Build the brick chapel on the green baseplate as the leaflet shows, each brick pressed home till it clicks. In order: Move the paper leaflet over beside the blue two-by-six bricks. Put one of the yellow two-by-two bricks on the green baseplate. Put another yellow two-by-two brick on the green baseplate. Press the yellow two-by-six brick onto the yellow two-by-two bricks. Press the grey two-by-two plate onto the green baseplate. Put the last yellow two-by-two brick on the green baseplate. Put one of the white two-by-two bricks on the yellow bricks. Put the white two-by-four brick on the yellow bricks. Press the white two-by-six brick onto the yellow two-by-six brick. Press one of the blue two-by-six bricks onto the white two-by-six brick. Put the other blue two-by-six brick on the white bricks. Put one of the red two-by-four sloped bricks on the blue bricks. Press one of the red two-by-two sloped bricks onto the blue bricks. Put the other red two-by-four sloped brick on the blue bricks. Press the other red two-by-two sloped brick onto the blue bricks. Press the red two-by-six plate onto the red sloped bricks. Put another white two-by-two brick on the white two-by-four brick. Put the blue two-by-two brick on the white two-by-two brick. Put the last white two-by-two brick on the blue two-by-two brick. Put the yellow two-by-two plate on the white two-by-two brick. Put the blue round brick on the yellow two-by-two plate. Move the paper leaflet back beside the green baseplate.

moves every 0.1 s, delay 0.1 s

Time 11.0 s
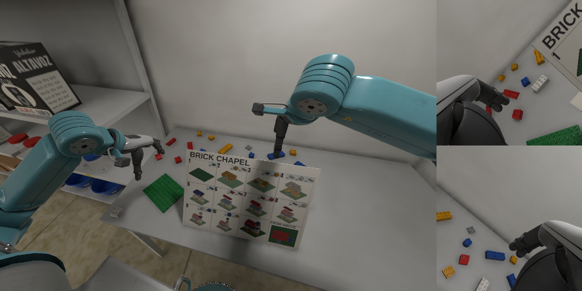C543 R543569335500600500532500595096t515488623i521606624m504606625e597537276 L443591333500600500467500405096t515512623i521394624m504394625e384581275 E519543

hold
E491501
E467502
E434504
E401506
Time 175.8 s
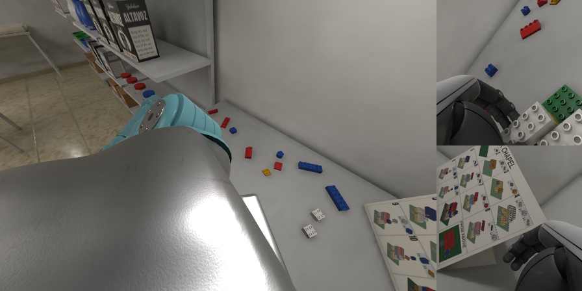C549 R612585182500600500587500549050t515514624i521580625m504579625e549540109 L460630384499600502406500466025t515474624i525434625m507433625e427583308 E578549

L499503499
L499501500
L499500500
hold
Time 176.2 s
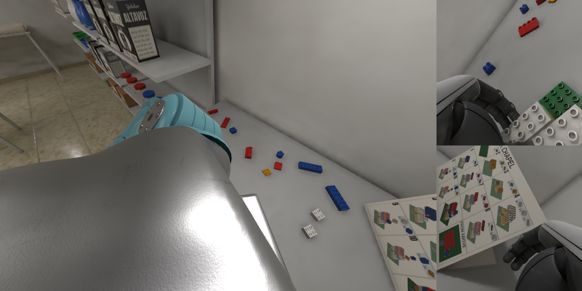C549 R612585182500600500587500549050t515514624i521580625m504579625e549540110 L459631384500600502406500466025t515474624i525434625m507433625e427583308 E578549

L501501499
hold
L501500500
L501501501
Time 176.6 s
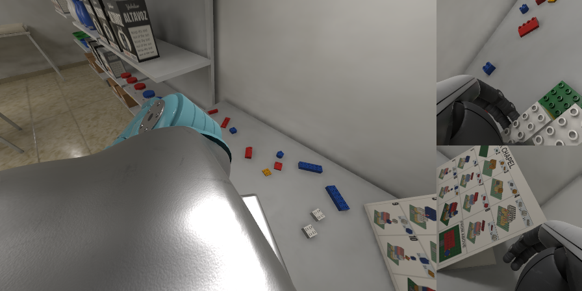C549 R612585182500600500587500549050t515514624i521580625m504579625e549540110 L460631384499600502406500466025t515474624i525434625m507433625e427583308 E578549

L500501502
hold
L499501501
L499501500
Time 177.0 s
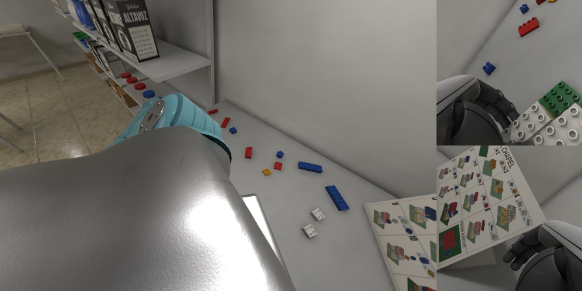C549 R612585182500600500587500549050t515514624i521580625m504579625e549540110 L460631384500600502406500466025t515474624i525434625m507433625e427583308 E578549

hold
L500501499
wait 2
L500503500t505469488i497516495m498515494
L499505500t505467487i497517494m498516493
L499506499
L499507500
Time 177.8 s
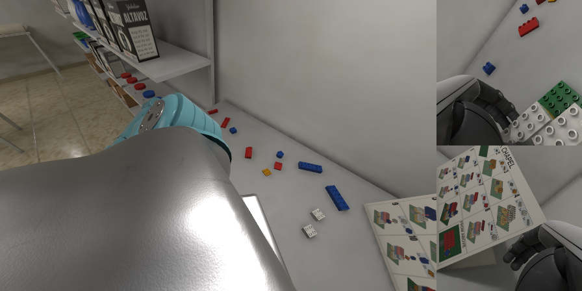C549 R612585182500600500587500549050t515514624i521580625m504579625e549540110 L459632384500600502406500466025t515474624i524434625m506433625e427583308 E578549

L499507500
hold
L499504500
L500501500
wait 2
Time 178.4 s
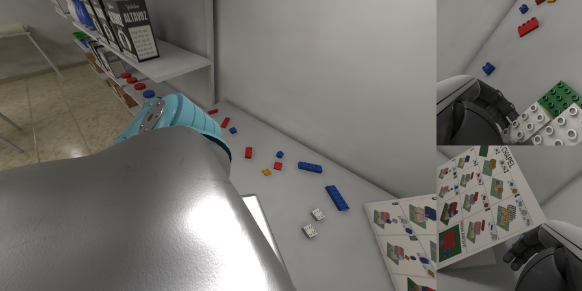C549 R612585182500600500587500549050t515514624i521580625m504579625e549540110 L460632384500600502406500466025t515474624i524434625m506433624e427583308 E578549

hold
L500501500t503482495i499509498m500508497
Lt501500500i500501500m500501500
L500500500t500501500i500499500m500499500
Lt500501500i500498500m500499500
L499501500t500501500i500498500m500498500
L499500500t500502500i500497500m500497500
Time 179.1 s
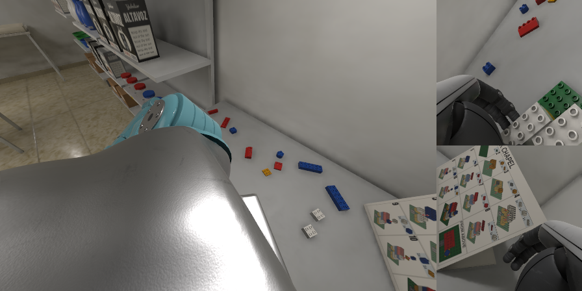C549 R612585182500600500587500549050t515514624i521580625m504579625e549540110 L460631384499600502406500466030t514476624i524432625m506432625e427583308 E578549

L500496500t500509500i500491500m500491500
L500491500t501507500i500493500
L500487500t501504500m500496500
L500485500
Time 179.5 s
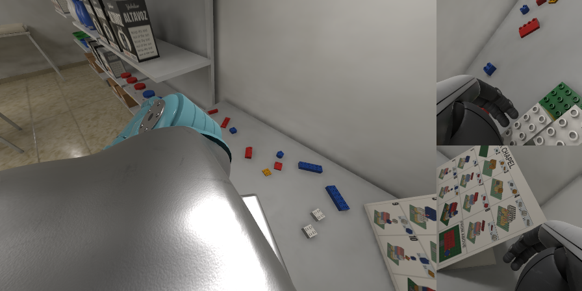C549 R612585182500600500587500549050t515514624i521580625m504579625e549540110 L459630384499600502406500466043t514482624i524424625m506424625e427583308 E578549

L501489501
hold
L500500500
hold
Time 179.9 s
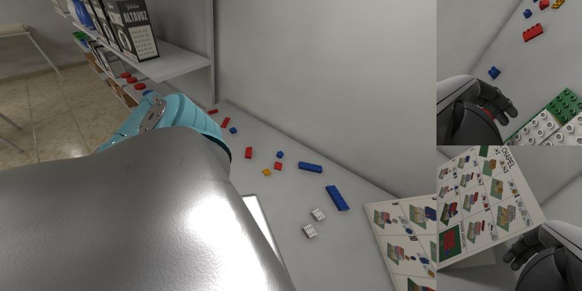C549 R612585182500600500587500549050t515514624i521580625m504579625e549540110 L460626384500600502406500466044t515483624i524424625m506424625e425581308 E578549

Lt500497500i500503500m501502500
Lt500495500i500505500m501504500
Li500505500m500504500
Lt500496500i500505500m500504500
Lt500496500i500505500m500504500
Li500505500m500504500
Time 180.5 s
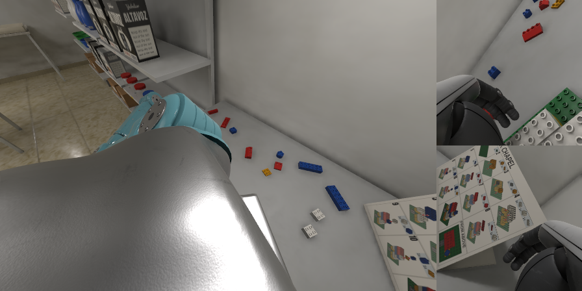C549 R612585182500600500587500549050t515514624i521580625m504579625e549540110 L460626384500600502406500466035t515478624i524429625m506428625e425581308 E578549

Lt500497500i500505500m500504500
Lt500497500i500505500m500504500
Lt500496500i500505500m500504500
Lt500496500i500505500m500504500
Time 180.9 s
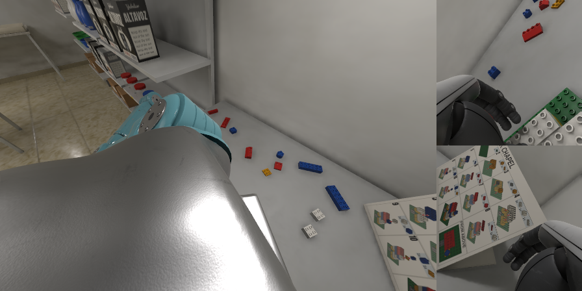C549 R612585182500600500587500549050t515514624i521580625m504579625e549540110 L460626384500600502406500466026t515475624i524435625m506433625e425581308 E578549

Lt500496500i500506500m500504500
Lt500496500i500506500m500504500
Lt500496500m500504500
Lt500496500m500504500
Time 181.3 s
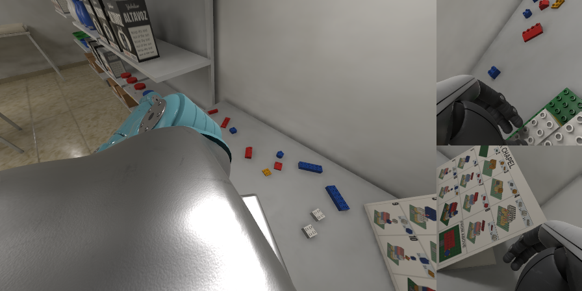C549 R612585182500600500587500549050t515514624i521580625m504579625e549540110 L460626384500600502406500466015t516470624i524442626m506438625e425581308 E578549

Lt500496500m500504500
Lt499496500m500504500
Lt499496500
Lt500498499i499502499m500501499
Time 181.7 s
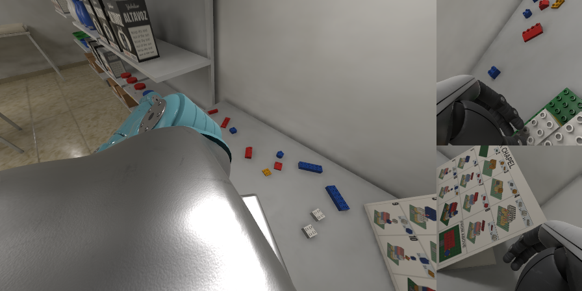C549 R612585182500600500587500549050t515514624i521580625m504579625e549540110 L460626384500600502406500466006t515465624i524444626m506443625e425581308 E578549

Lt501490497i499506498m500504498
Lt500499500i500501500m500501500
Lt501493498i499503499m500503499
Lt501488496i498505498m499505498
